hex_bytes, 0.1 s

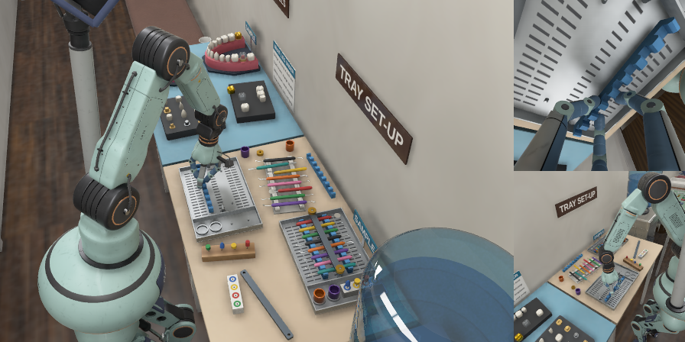R -192 1133 1209, -16 98 -6, -91 -17 -37, 29, tips 0 -7 146, 22 21 147, -26 15 147. Base. Camera 1168, -1 67 74, 100 2 0

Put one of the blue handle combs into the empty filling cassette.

8007F882B7F6807801E6B800800800800800800800800800800800800
